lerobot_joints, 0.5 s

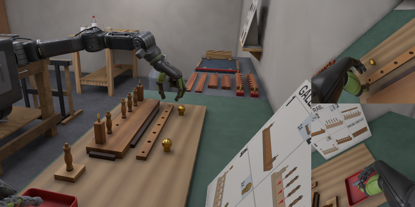R joints 118 89 -107 93 -79 60 -112, 492 -460 962, 29 71 -64, 68 -62 -38, 8, tips 15 33 124, 24 56 126, 6 58 126, -10 42 59, -21 41 54. L joints 100 26 -95 61 79 -61 33, 685 162 929, 0 0 -100, -99 11 0, 36, tips 15 -21 124, 24 -72 125, 7 -73 125, -10 -40 66, -21 -39 60. Torso joints 299. Base. Camera 763 -737 1243, -14 92 -36, 99 15 0
{"right_j1.pos": 118.2, "right_j2.pos": 89.1, "right_j3.pos": -107.4, "right_j4.pos": 92.8, "right_j5.pos": -79.0, "right_j6.pos": 59.8, "right_j7.pos": -111.7, "right_grip.pos": 9, "right_thumb_x.pos": 14.6, "right_thumb_y.pos": 33.4, "right_thumb_z.pos": 124.0, "right_index_x.pos": 24.2, "right_index_y.pos": 56.0, "right_index_z.pos": 125.6, "right_middle_x.pos": 5.9, "right_middle_y.pos": 57.6, "right_middle_z.pos": 125.5, "right_ring_x.pos": -10.3, "right_ring_y.pos": 41.8, "right_ring_z.pos": 59.0, "right_little_x.pos": -21.4, "right_little_y.pos": 40.7, "right_little_z.pos": 53.6, "left_j1.pos": 99.9, "left_j2.pos": 26.2, "left_j3.pos": -95.5, "left_j4.pos": 61.5, "left_j5.pos": 78.9, "left_j6.pos": -60.9, "left_j7.pos": 33.1, "left_grip.pos": 38, "left_thumb_x.pos": 15.2, "left_thumb_y.pos": -21.3, "left_thumb_z.pos": 124.1, "left_index_x.pos": 24.2, "left_index_y.pos": -72.3, "left_index_z.pos": 125.2, "left_middle_x.pos": 6.7, "left_middle_y.pos": -72.5, "left_middle_z.pos": 124.8, "left_ring_x.pos": -10.4, "left_ring_y.pos": -40.2, "left_ring_z.pos": 66.0, "left_little_x.pos": -21.2, "left_little_y.pos": -38.9, "left_little_z.pos": 59.8, "t1.pos": 299.0, "forward.pos": 0.0, "left.pos": 0.0, "turn_left.pos": 0.0}

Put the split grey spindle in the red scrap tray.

{"right_j1.pos": 114.8, "right_j2.pos": 90.0, "right_j3.pos": -109.0, "right_j4.pos": 93.7, "right_j5.pos": -78.9, "right_j6.pos": 54.8, "right_j7.pos": -112.8, "right_grip.pos": 0, "right_thumb_x.pos": 15.1, "right_thumb_y.pos": 35.9, "right_thumb_z.pos": 123.5, "right_index_x.pos": 23.7, "right_index_y.pos": 53.1, "right_index_z.pos": 124.7, "right_middle_x.pos": 6.5, "right_middle_y.pos": 55.4, "right_middle_z.pos": 124.2, "right_ring_x.pos": -10.6, "right_ring_y.pos": 42.2, "right_ring_z.pos": 58.3, "right_little_x.pos": -20.9, "right_little_y.pos": 40.7, "right_little_z.pos": 53.8, "left_j1.pos": 99.9, "left_j2.pos": 26.2, "left_j3.pos": -95.5, "left_j4.pos": 61.5, "left_j5.pos": 78.9, "left_j6.pos": -60.9, "left_j7.pos": 33.1, "left_grip.pos": 38, "left_thumb_x.pos": 15.4, "left_thumb_y.pos": -20.8, "left_thumb_z.pos": 124.2, "left_index_x.pos": 24.1, "left_index_y.pos": -72.0, "left_index_z.pos": 125.0, "left_middle_x.pos": 6.6, "left_middle_y.pos": -72.6, "left_middle_z.pos": 124.8, "left_ring_x.pos": -10.4, "left_ring_y.pos": -40.2, "left_ring_z.pos": 66.1, "left_little_x.pos": -21.6, "left_little_y.pos": -38.7, "left_little_z.pos": 59.7, "t1.pos": 299.0, "forward.pos": 0.0, "left.pos": 0.1, "turn_left.pos": 0.0}
